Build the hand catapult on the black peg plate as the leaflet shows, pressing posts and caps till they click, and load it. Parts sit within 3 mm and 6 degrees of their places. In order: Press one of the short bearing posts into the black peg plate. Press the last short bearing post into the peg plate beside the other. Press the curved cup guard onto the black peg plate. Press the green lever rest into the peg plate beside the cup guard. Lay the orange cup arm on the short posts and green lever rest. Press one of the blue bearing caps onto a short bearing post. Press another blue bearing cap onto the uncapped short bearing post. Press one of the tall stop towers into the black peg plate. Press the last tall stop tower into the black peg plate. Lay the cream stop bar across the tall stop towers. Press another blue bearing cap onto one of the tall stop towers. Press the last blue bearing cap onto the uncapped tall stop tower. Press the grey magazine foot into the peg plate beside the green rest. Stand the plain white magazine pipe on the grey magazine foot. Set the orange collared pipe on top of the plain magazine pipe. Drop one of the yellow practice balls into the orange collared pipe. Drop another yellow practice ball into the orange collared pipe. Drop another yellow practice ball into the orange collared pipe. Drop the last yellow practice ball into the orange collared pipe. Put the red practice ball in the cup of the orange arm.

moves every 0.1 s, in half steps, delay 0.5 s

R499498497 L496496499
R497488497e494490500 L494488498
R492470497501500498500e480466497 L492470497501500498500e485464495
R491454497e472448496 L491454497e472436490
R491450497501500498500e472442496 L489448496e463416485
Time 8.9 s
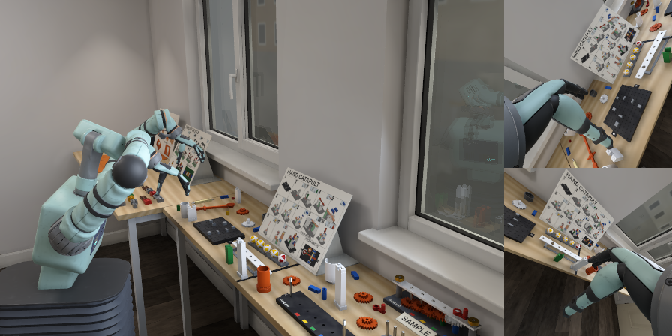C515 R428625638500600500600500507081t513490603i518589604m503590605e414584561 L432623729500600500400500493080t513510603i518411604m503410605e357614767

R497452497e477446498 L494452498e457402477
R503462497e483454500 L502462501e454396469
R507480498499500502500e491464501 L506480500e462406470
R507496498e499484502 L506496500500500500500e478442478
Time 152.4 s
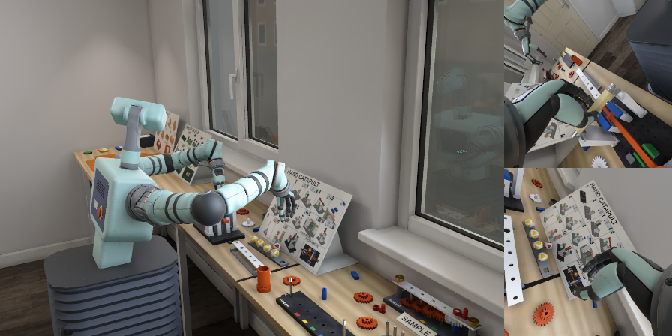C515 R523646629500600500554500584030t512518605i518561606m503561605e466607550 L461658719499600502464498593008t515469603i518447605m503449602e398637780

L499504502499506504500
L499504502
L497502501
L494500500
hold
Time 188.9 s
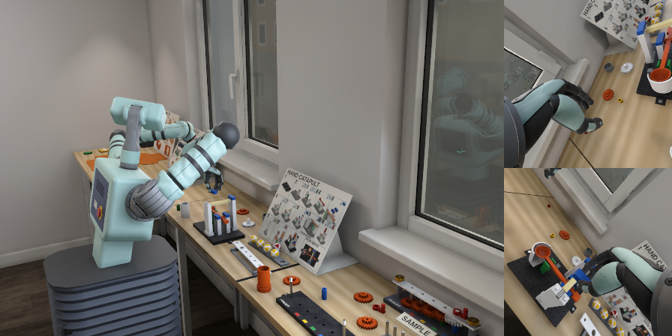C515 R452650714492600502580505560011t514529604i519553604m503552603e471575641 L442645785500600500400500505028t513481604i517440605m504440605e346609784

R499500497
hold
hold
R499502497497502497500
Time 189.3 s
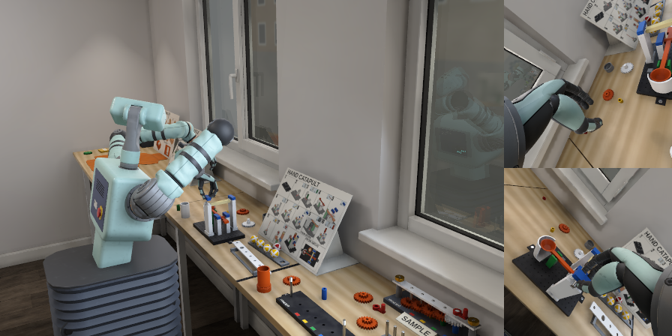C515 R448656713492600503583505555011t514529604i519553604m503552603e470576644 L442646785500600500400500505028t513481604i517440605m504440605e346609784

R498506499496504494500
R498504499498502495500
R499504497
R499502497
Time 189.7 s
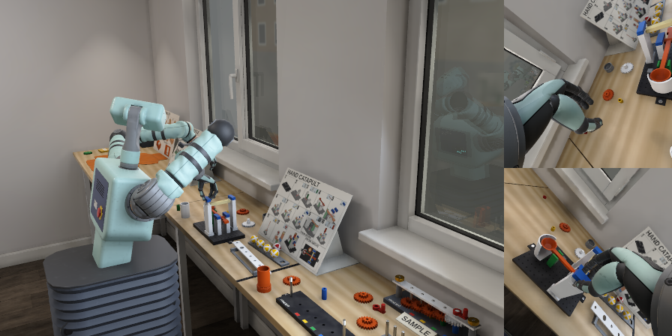C515 R448656713492600503583505555011t514529604i519553604m503552603e470576644 L442645785500600500400500505028t513481604i517440605m504440605e346609784

R499500497
R497500497
R498500495
hold
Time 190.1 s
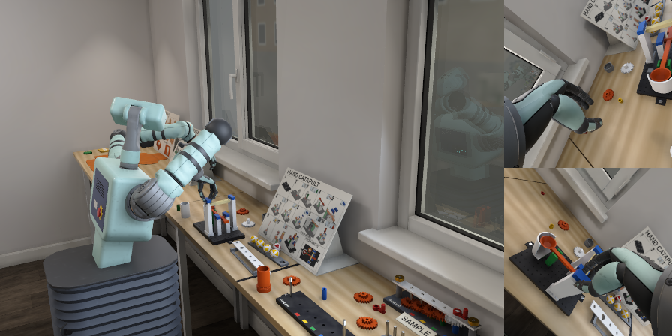C515 R448658713495600501584504553011t514529604i519553604m503552603e468576647 L442646785500600500400500505028t513481604i517440605m504440605e346609784

R501498496
R501498498
R499498497
hold
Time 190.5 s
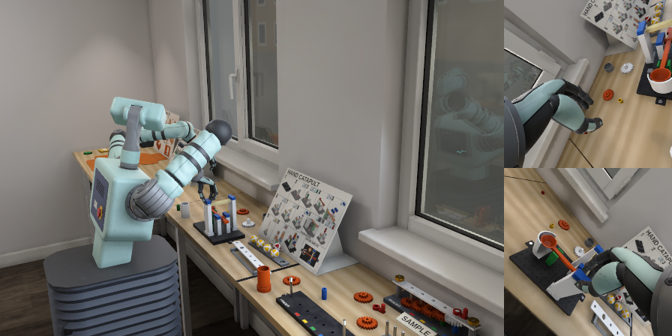C515 R448659713495600501584504554011t514530604i519554604m503552603e468576647 L442646785500600500400500505028t513481604i517440605m504440605e346609784

R499498497
hold
hold
R499496497t500512496i499494498m500495498
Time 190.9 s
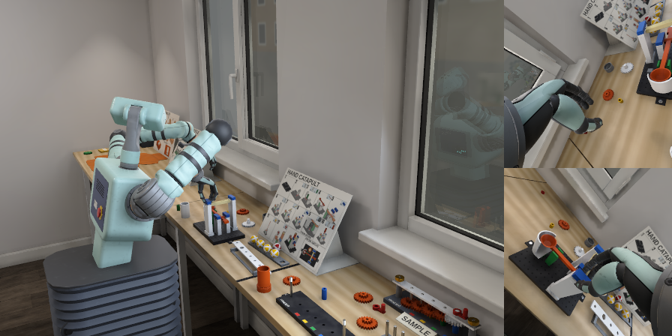C515 R448659713495600501584504554011t514529604i519553604m503552603e468577647 L442645785500600500400500505028t513481604i517440605m504440605e346609784

R499494497t500504499i500498500m500498500
Rt500499500i500501500m500501500
Rt500499500i500501500m500501500
Rt500498500i500502500m500502500
Rt500498500i500503500m500503500
Rt500497500i500504500m500503500
R499496497t500495500i500503500
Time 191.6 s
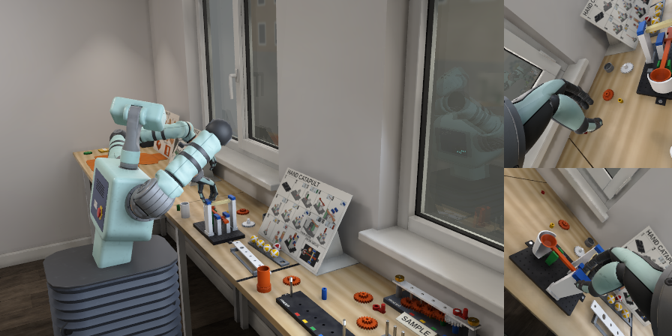C515 R448659713495600501584504554012t514529604i519554604m503553604e468576647 L442646785500600500400500505028t513481604i517440605m504440605e346609784

R497484497505500493500t500495500i499502501m500502501
R501472498509500486500t499495500i499500501m501502501
R515478505510500484500
R528492512509500486500
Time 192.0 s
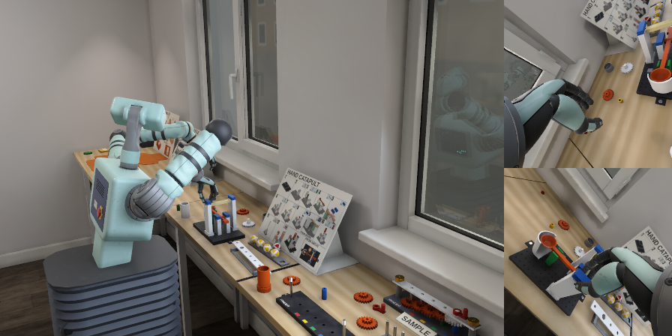C515 R448659713495600501584504554017t513526604i519557604m503555604e468576647 L442646785500600500400500505028t513481604i517440605m504440605e346609784

R520502509505500491500
R508508503
R501508498i499501500
R498510495
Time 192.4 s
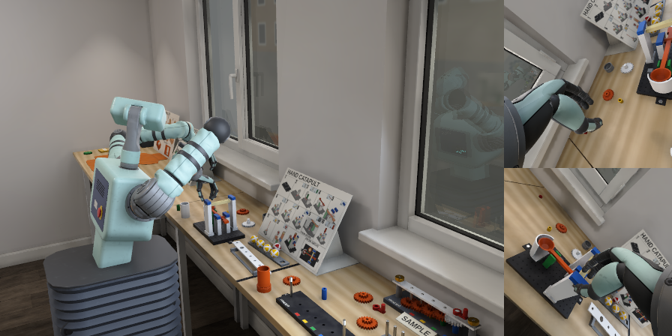C515 R449655713502600505584496554025t513521604i518559605m503558605e466573647 L442645785500600500400500505028t513481604i517440605m504440605e346609784

hold
R501506498
R503494499t500497501
R501484498
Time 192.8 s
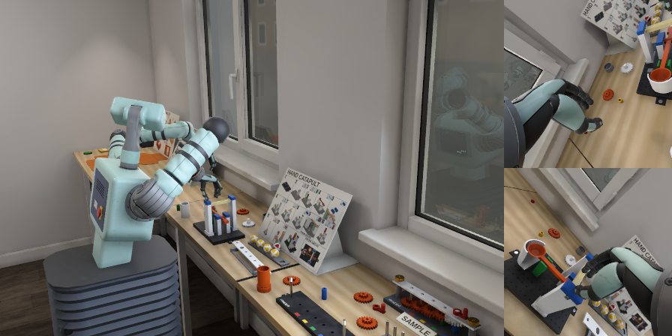C515 R453656715507599508584490553026t512520604i518558605m504558605e466575648 L442646785500600500400500505028t513481604i517440605m504440605e346609784

R499482497
Rt500501500
Rt500501500
hold
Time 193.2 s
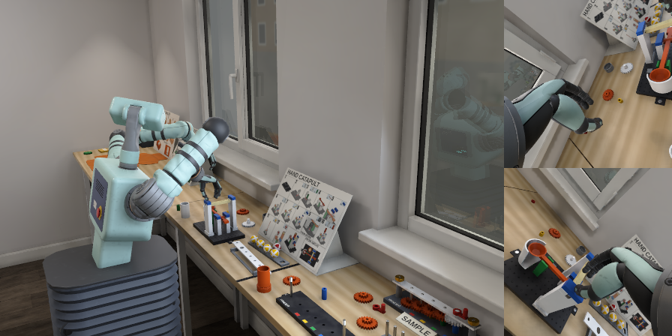C515 R453656715507599508584490553025t513521604i517559605m504558605e466575647 L442646784500600500400500505028t513481604i517440605m504440605e347609784

R501496496 L501496496t500499500i500502500m500502500
R506478489 L511484493498494499500t500496500i500504500m500504500
R514460477500498500500 L520476490496486501500m500504500
R533460454499494502500 L538484483496476501500i500504500m500504500
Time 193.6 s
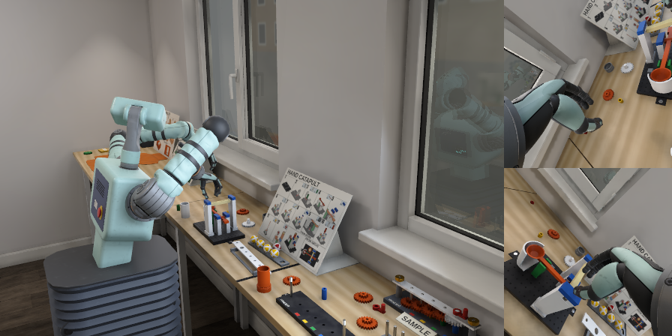C515 R453654715507599508584490553027t513519605i517559605m504558605e466573647 L442645785500600500400500505028t513481604i517440605m504440605e346609784

R551466433499490502500 L552496478494468500500t500497500i500504500m500504500
R561474422497488501500 L560504474492466497500i500504500m500504500
R564480419497488501500 L557510475492466497500t500497500
R562482420497490501500 L555512477492464497500
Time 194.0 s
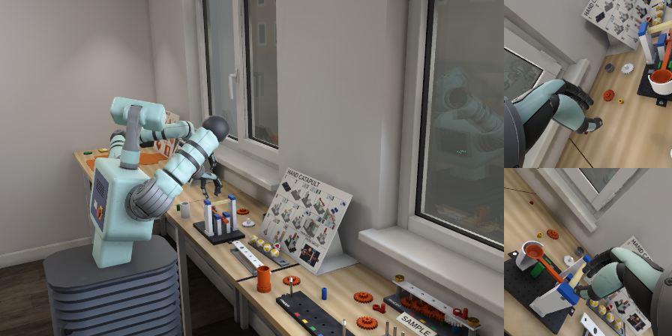C515 R454651714507599508584490554027t513520605i517559605m504558605e467571642 L444644784500600498400500502024t513479604i517443605m504442605e349611785

R560484419496490501500 L555514477493464495500t500498500i500502500
R562486418495490502500 L555518477492466493500t499500500i501500500
R562488418497490503500 L555520475492466493500t500499500i500501500
R562490418497488501500 L555522475493464495500t500494499i500504499m500502500
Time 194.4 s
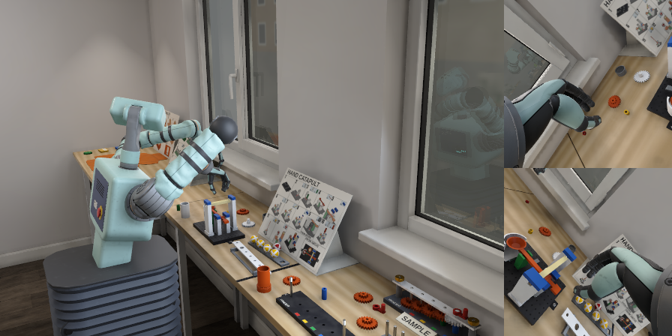C515 R466645700505600508579491560027t513520605i517559605m504558605e478572618 L456644779501600492402499478016t513476604i517447605m504447605e363617788

R562492418496488501500 L555524475494464494500t500500501i499500500m499500500
R562492418496490501500 L555528477494466494500t500495499i500503499m500502499
R562494418496490501500 L554532479494466494500t500502501i500497501m500499501
R564494419496488501500 L555534477496464492500t500501500m500499500
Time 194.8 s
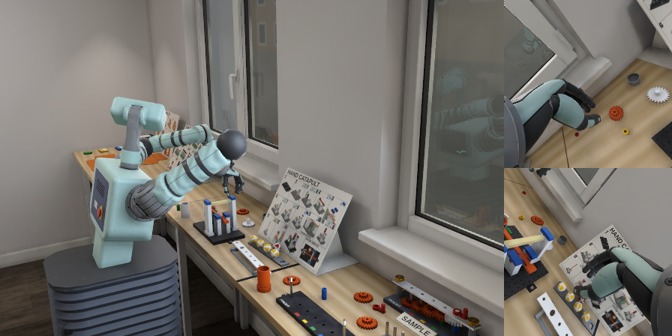C515 R480642682503600506574494567027t513520605i517559605m504558605e481580590 L469648775507599487412499453014t513475604i518449605m504448605e376622787

R562496420496488501500 L555538477496464492500
R562496420497488501500 L555544477494466492500
R562498420498488499500 L555552477495466490500
R558500425496490499500 L552562478497466490500
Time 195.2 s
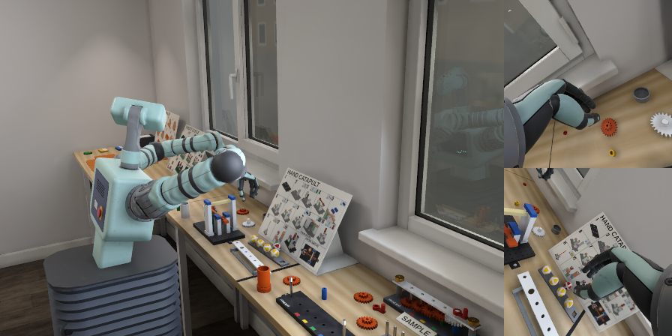C515 R494641664502600504568496573027t513520605i517559605m504558605e475589568 L482654770514598484428499431009t513472604i517451605m503449605e390626784

R553502432496490501500 L550570479497466490500
R546504442496492501500 L538572483498474493500
R535508455496494499500 L523568489499484496500
R518514472498496499500 L510556495499490497500
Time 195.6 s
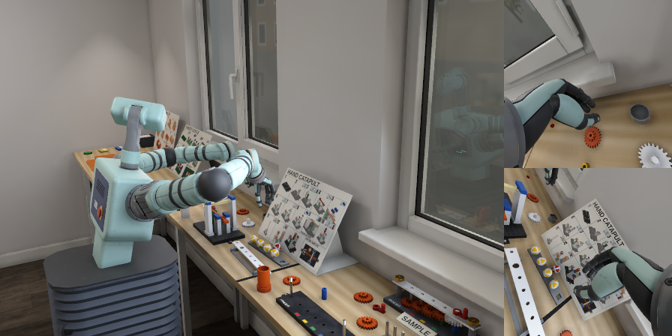C515 R509641646500600503561498579027t513520605i517559605m504558605e467596555 L495664765524596485449499414013t513473604i518448606m503448605e405632777

R506518487 L500542500
R501510496 L497520501501498498500
hold
L496498501
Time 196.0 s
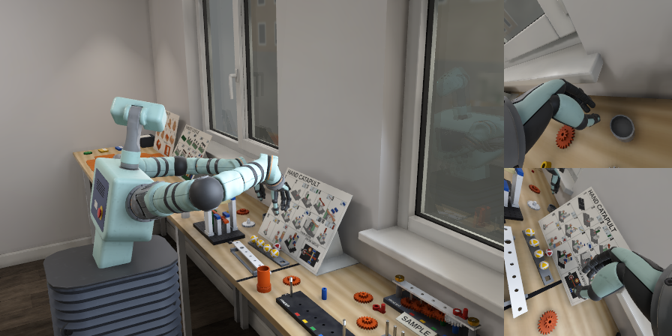C515 R521642631499600501556500583027t513520605i517559605m504558605e464598552 L506679760531594489469500405013t513473604i518448606m503448605e414641768

hold
hold
hold
R495496502
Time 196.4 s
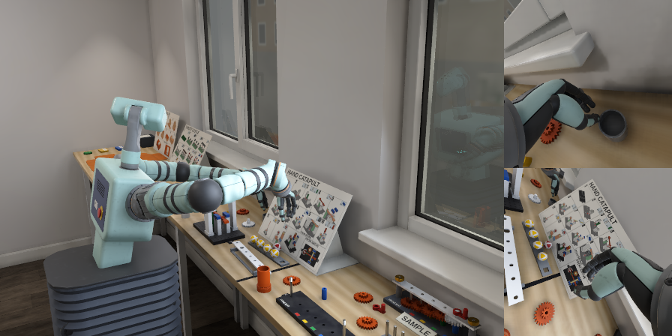C515 R523646628499600500554500584027t513520605i517559605m504558605e464599552 L507687760533594491472500404013t513473604i518448606m503448605e415644767

R494496504
R496496505
hold
hold
L504506499
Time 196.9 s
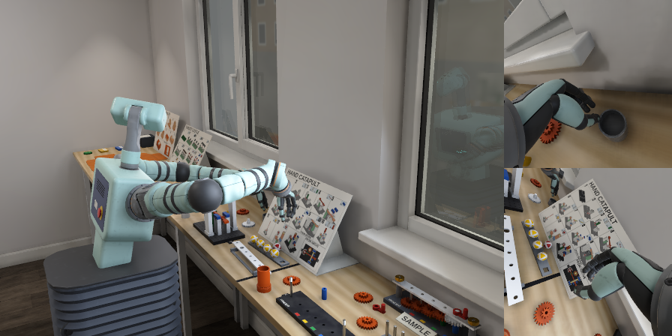C515 R523646628499600500555500584027t513520605i517559605m504558605e464599552 L507687760533594491472500404013t513473604i518448606m503448605e415644767

L510514497
L512514496
R498498499500498500500 L512514496
L512516496
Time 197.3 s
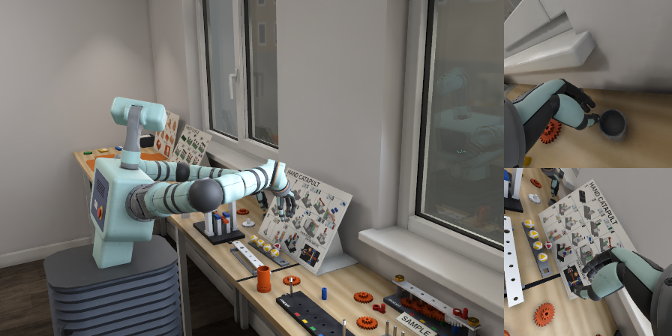C515 R523646629499600500555500584027t513520605i517559605m504558605e464599552 L507687760533594491472500404013t513473604i518448606m503448605e415644767

R496496501 L510514497
L503506497
hold
hold
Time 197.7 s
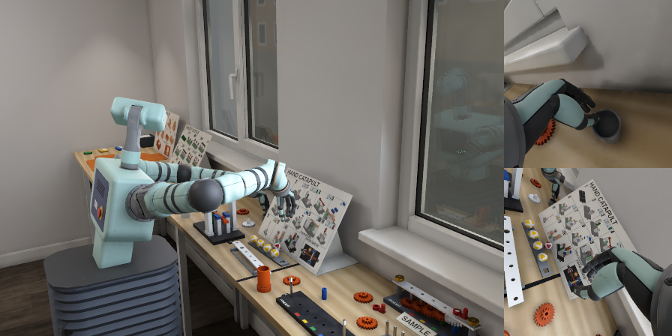C515 R523646629499600500554500584027t513520605i517559605m504558605e465599552 L510691759533594490472500404013t513473604i518448606m503448605e417646764

R497496501 Lt500498500i500504499m500502500
Lt500495500i500506499m500504500
Li500506500
Lt500496500m500504500
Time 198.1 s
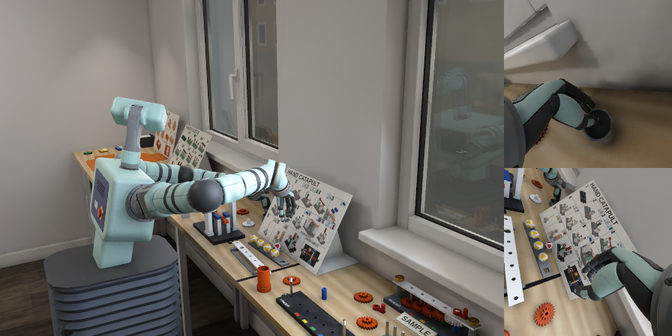C515 R522646629499600500554500584027t513520605i517559605m504558605e464599552 L512693759533594491472500404013t513473604i518448606m503448605e419647762

Lt500496500i500504500m500504500
Lt500496500i500505500m500504500
Lt500496500m500504500
Lt500500499i500501499m500501500
L498498499t500495498i500504498
Lt501490496i499507497m500501499
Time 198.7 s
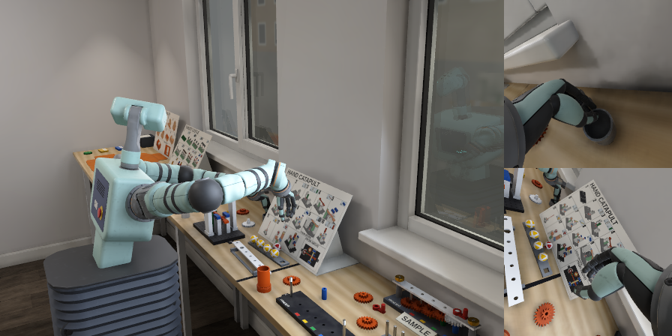C515 R523646629499600500554500584027t513520605i517559605m504558605e464599552 L512693759533594491472500404003t513469604i518454606m503452605e419647762

Lt501486495i499506496m500502498
Lt502486495i499505497
Lt502486495i500507497m500503499
Lt502488496
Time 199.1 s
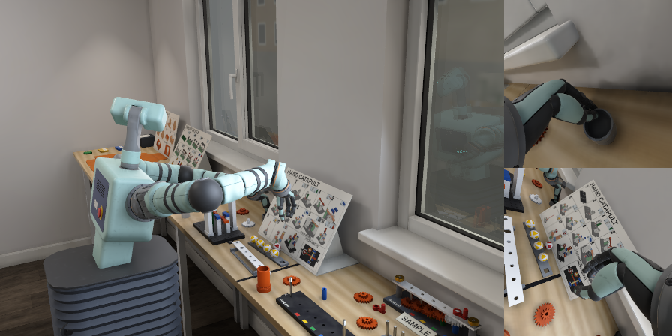C515 R522646629499600500554500584027t513520605i517559605m504558605e464599552 L512693759533594491472500404000t513468605i518456606m503455605e419647762

Li500510496m501504499
R497494503 L496494501
R492484510501500496500 L488484504500502500500
R486474523504500495500 L481474506
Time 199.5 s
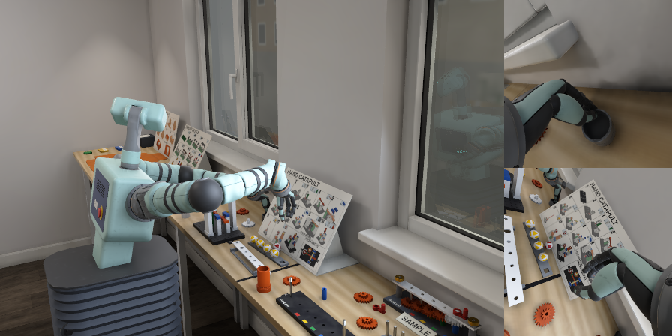C515 R523646629499600500554500584027t513520605i517559605m504558605e465599552 L512693759533594491472500404000t512466604i517456605m503455604e419647762

R472476550511502493500 L477470507
R462488574516502491500e514488515 L477466507
R458498585519500488500 L482452504498502499500
R457504589519500488500 L485434499498506499500e492468518
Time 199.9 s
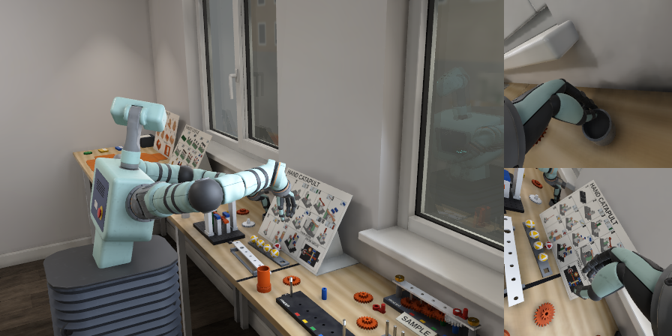C515 R522645629500600500554500584027t513520605i517559605m504558605e464598552 L512692759533594491472500404000t512466604i519457605m504455605e418646763

R455508588519502488500 L478420490494514498500t503488496i498508497e482462528
R455510588520502486500 L467412484491524495500e466462537
R454512590520500486500 L457416483491530495500
R455516588519500488500 L453428482489532494500
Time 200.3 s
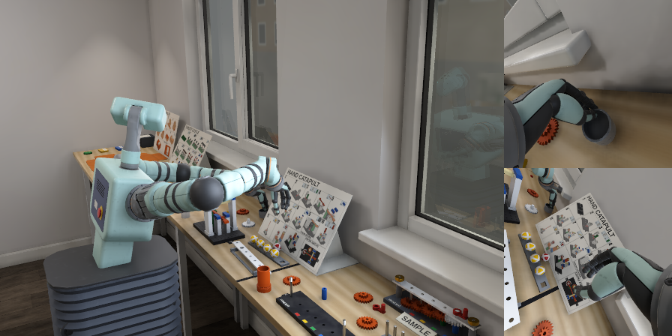C515 R517642642506599509555489583027t513520605i517559605m504558605e467596554 L507685760533594490471500404000t512466604i519457605m504455605e414643767

R455520588519500488500 L453440482487534495500
R457520589520500486500 L454450480486536497500
R457522587520500486500e558540588 L456456480486534497500
R458526585521500488500e551550596 L457460479486534497500
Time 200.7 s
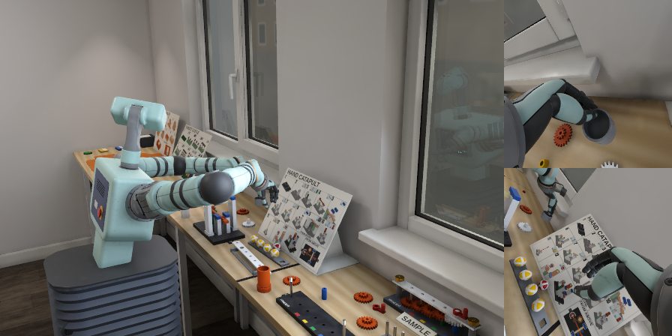C515 R508644662516596523553472580027t513520605i517559605m504559605e475596563 L502668757534592482458497409000t513466604i518456606m504455605e407635775

R458530585521502488500e547562597 L455464478485536499500
R459536581519502488500e537574602 L454470480487534500500
R461538575517502487500e526578596 L455470478487534500500
R466546567515502488500e517580586 L455478476485536501500
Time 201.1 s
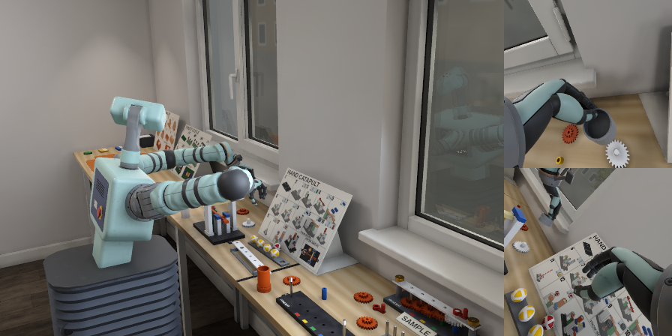C515 R498649682525590536550456575027t513520605i517559605m504559605e487601580 L492656752530589465437492423000t513466604i518456606m504455605e396631782

R475550553512500489500e506572568 L459480479487534502500
R483550536509500493500 L459484479487534502500
R490544518 L463494479488530504500
R494536504503500499500 L472502484490522503500
